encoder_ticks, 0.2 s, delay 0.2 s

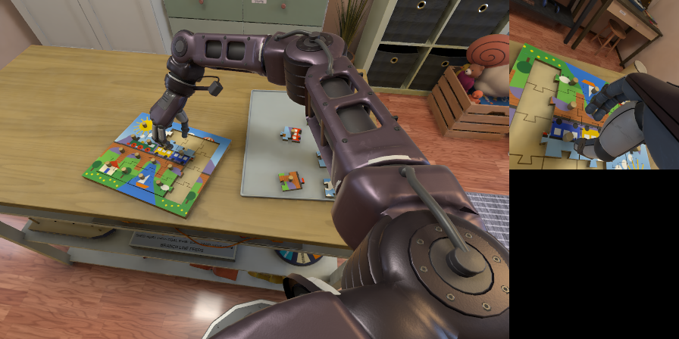R joints 86 34 -98 63 130 -70 -81, 550 -116 81, -2 1 -100, -16 99 2, 30, tips 12 18 105, 20 61 105, 5 60 106, -8 33 55, -18 33 50. Torso joints 618. Base. Head -34 55. Camera 111 -43 528, 47 -32 -82, -57 -82 0
3027,2434,930,2764,3528,1252,1131,30,12,18,105,20,61,105,5,60,106,-8,33,55,-18,33,50,618,0,0,2048,1656,2672

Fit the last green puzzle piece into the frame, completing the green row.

3027,2433,930,2762,3529,1251,1130,30,13,18,105,20,60,105,5,61,106,-8,33,55,-18,33,50,618,-4,-2,2048,1656,2672
